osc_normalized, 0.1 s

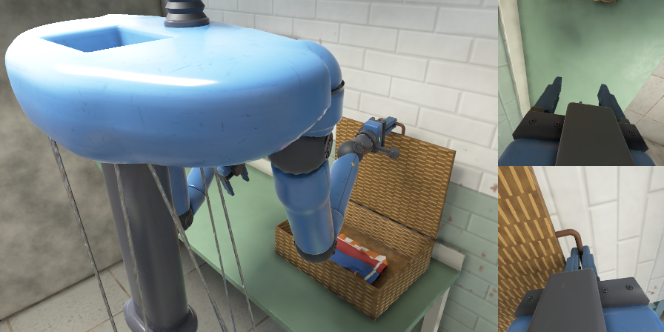R 732 -64 1302, 99 -1 13, -13 -1 99, 10. L 424 338 1041, 34 0 -94, -94 0 -34, 71. Base. Camera -385 -594 1772, 60 65 -47, 72 -69 -3

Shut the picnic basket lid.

[-0.030, -0.002, -0.001, 0.000, 0.000, 0.000, 0.85, 0.000, 0.000, 0.000, 0.000, 0.000, 0.000, -0.51, 0.000, 0.000, 0.000]
